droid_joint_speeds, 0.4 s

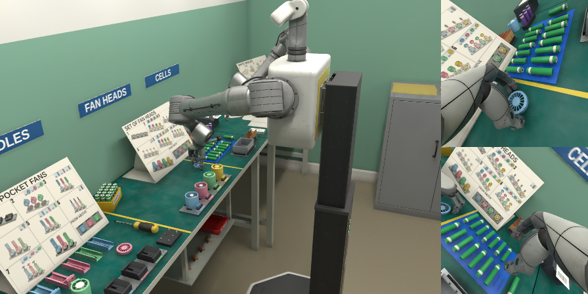R joints 75 92 -119 107 30 -8 68, 573 -499 168, 0 0 -100, 96 26 1, 56, tips 13 15 134, 25 87 136, 7 87 136, -11 43 71. L joints 80 1 -102 57 -125 34 -120, 576 -225 17, 0 0 -100, -77 64 0, 62, tips 12 -12 134, 26 -90 135, 7 -90 135, -11 -43 71. Torso joints 822. Base. Camera -234 1318 863, 37 -84 -40, -92 -39 -4

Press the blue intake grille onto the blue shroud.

[0.00, 0.00, 0.00, 0.00, 0.00, 0.00, 0.00, 0.46, 0.000, 0.000, 0.000, 0.000, 0.000, 0.000, 0.000, 0.000, 0.000, 0.000, 0.000, 0.000, 0.00, 0.00, 0.00, 0.00, 0.00, 0.00, 0.00, 0.50, 0.002, -0.013, 0.000, 0.000, 0.015, 0.000, 0.000, 0.013, 0.000, 0.000, 0.000, 0.000, 0.000, 0.000, 0.000, 0.000]
